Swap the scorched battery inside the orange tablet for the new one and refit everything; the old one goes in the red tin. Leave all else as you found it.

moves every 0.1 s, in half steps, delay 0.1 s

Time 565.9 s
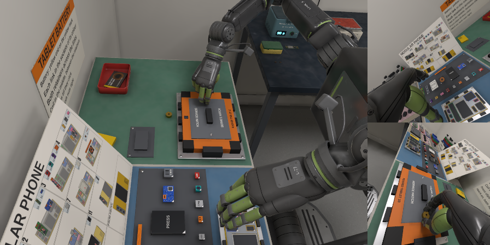C547 R532668436500600500447500415012t516531624i523559626m506557625r490542556l478542551e595599509 L540617308500600500600500504096t515512623i521394624m504394625r487393622l472396602e606606257

R503498500502560499500t503519493i499487495e506504505
R503500500502560499500t503521493i498486495e499520506
R503500500500560500500t504524491i497485494m500490495e492526503
R503498500500564500500t505527489i496484493m500488494e482528499
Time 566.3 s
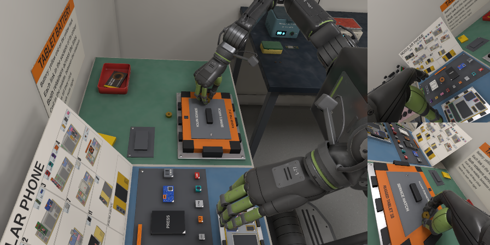C547 R532668436500600500415500447012t514531624i524559626m505558625r490543555l478542551e595602510 L540617308500600500600500504096t515512623i521394624m504394625r487393622l472396602e606606257

R503498500500566500500t505528489
R503498500500566500500
R503498500502564499500
R503498500502564499500
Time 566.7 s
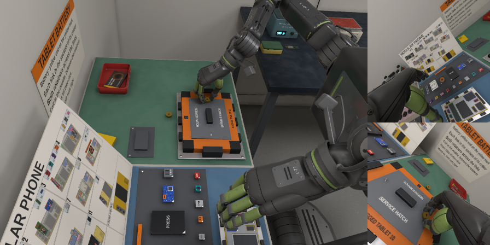C547 R532668436500600500400500493012t514531624i523559626m506558625r490543555l478542551e587602506 L540617308500600500600500504096t515512623i521394624m504394625r487393622l472396602e606606257

R503498500500566500500t506523492i498487495m500491496
R503498500500566500500t506520493i498488496m500492496
R503498500502560499500t507523491i498487495m499490495e452480454
R503498500502542499500t508526490i497485494m499488494
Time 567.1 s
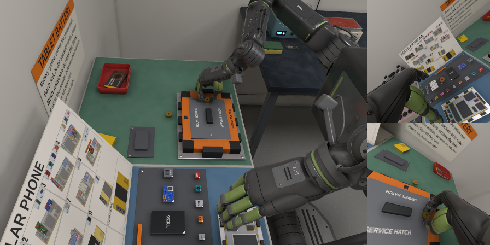C547 R532668436500600500408500540013t513531624i524558626m507559625r490543555l478542551e576599496 L540617308500600500600500504096t515512623i521394624m504394625r487393622l472396602e606606257

R503498500500528500500t509528489m499486493
R501498502500524500500
R501498502500522500500
R501498502500520500500i497485494m499487494
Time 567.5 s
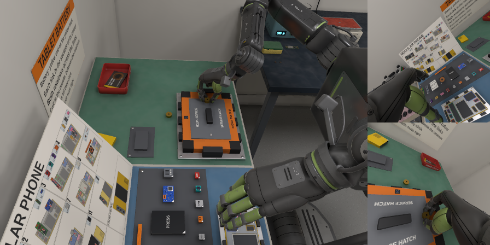C547 R533668436500600500420500560012t512531624i524558625m506558625r490543555l478542551e572598491 L540617308500600500600500504096t515512623i521394624m504394625r487393622l472396602e606606257

R501498502500526500500e486486478
R504498502500544500500e477480464
R504498502500558500500
R501498502500494500500
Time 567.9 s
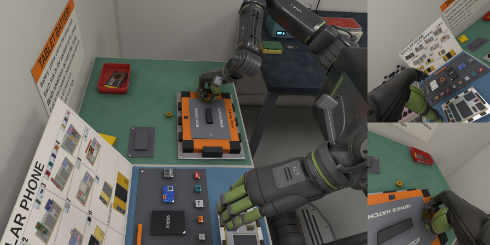C547 R533668436500600500439500579011t514532624i525557625m506558625r490543555l478542551e567596484 L540617308500600500600500504096t515512623i521394624m504394625r487393622l472396602e606606257

hold
hold
hold
hold
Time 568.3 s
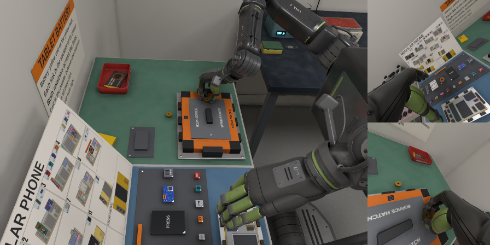C547 R533668436500600500432500573011t516532624i525557625m506557625r490543555l478542551e569596488 L541617308500600500600500504096t515512623i521394624m504394625r487393622l472396602e606606257

Rt506524491i496488495m499489495
Rt502510497i498495498m500495498
Rt500499500i500501500m500501500
Rt500497500i501503500m501503500
Rt500496500i500504500m500504500
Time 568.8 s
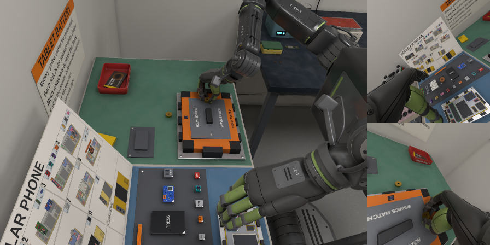C547 R532668436500600500432500573014t515530624i525558625m506559625r490543555l478542551e569596488 L540617308500600500600500504096t515512623i521394624m504394625r487393622l472396602e606606257

Rt500491500i500512500m500512500r500499504l500499503
Rt500493500i499511500m500511500
Rt500497500i499507500m500507500r500498507l501498506
Rt500501500r500499504l500499503
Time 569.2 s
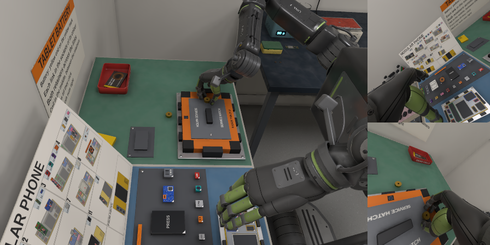C547 R532668436500600500432500573033t515522624i525570625m506570625r490542559l478541553e569596488 L540617308500600500600500504096t515512623i521394624m504394625r487393622l472396602e606606257

Ri499500500m500499500r500500502
Rr500500502l500500502
R503496500
R503492500r500500502
R501484502r500500502l501500502
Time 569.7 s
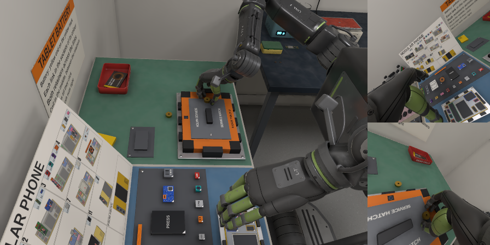C547 R533668436500600500432500573031t515524624i524570625m506570625r490541564l478540558e569596488 L540617308500600500600500504096t515512623i521394624m504394625r487393622l472396602e606606257

R501478502
R503484500
Rr500499501
R501498502
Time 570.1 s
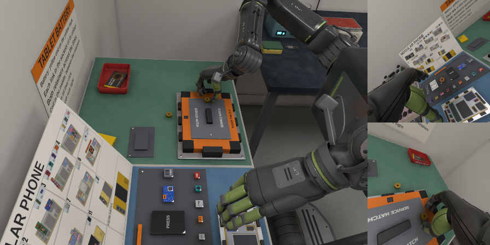C547 R533665436500600500432500573031t515524624i524570625m506570625r490540566l479540559e570595488 L540617308500600500600500504096t515512623i521394624m504394625r487393622l472396602e606606257

hold
R501496502
R498484501500498500500
R494468499500492500500
R485472494500466500500e520490520
R474486490498434501500e534502537
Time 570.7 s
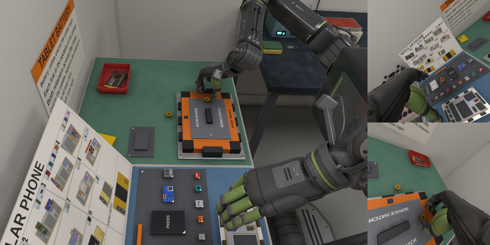C547 R531660435500600500428500569031t515524624i524570625m506570625r490540566l479540559e572593490 L540617308500600500600500504096t515512623i521394624m504394625r487393622l472396602e606606257

R466494489498416501500e541516549
R461496489500410500500e541522549
R460498488500410500500
R462498487500412503500
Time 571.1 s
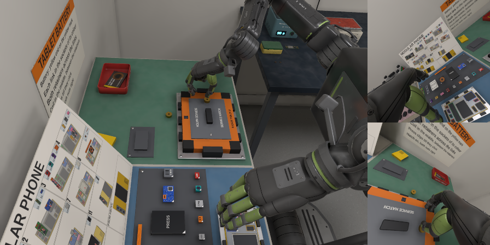C547 R523659432501600500401501513031t515524624i524570625m506570625r490540566l479540559e580597499 L540617308500600500600500504096t515512623i521394624m504394625r487393622l472396602e606606257

R463498488497416502500
R466498489498422501500e507512509
R466500489498424501500
R466498489498426501500
